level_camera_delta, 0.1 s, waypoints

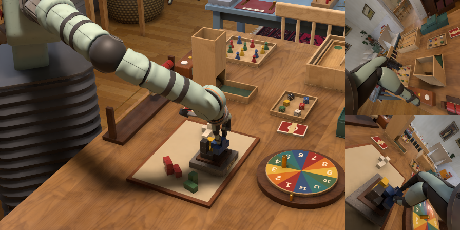R 99 935 1346, 2 100 0, 52 0 86, 7, tips 15 24 104, 13 50 105, 5 38 52. L 8 702 1844, 0 100 0, -96 0 -28, 81, tips 13 10 103, 18 -89 104, 3 -89 105. Base. Camera 1038, -2 53 85, 100 5 0

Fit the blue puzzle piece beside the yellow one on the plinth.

R499502500500499500493t501516495i503485494m500500501 L500500500500500500500 B500500500
